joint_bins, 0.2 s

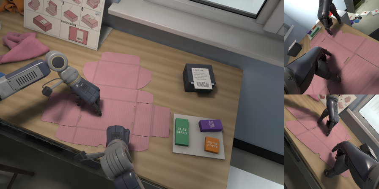R joints 66 34 -107 122 13 -70 30, 395 -63 32, 9 4 -100, 89 44 10, 48, tips 15 3 124, 15 89 125, 6 44 75, -10 40 66, -21 39 60. L joints 37 54 -72 74 84 -78 -65, 497 98 16, 0 0 -100, 3 100 0, 59, tips 17 3 126, 17 -98 126, 6 -44 74, -10 -40 66, -21 -39 60. Torso joints 526. Base. Camera 122 -223 807, 55 16 -82, 38 -92 8

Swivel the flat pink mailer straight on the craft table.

98 152 178 99 178 126 102 134 129 128 128 128 129 128 128 128 128 128 128 128 128 128 128 130 132 125 131 132 129 131 121 128 130 128 128 128 128 128 128 128 128 128 128 128 128 128 128 128 128 128
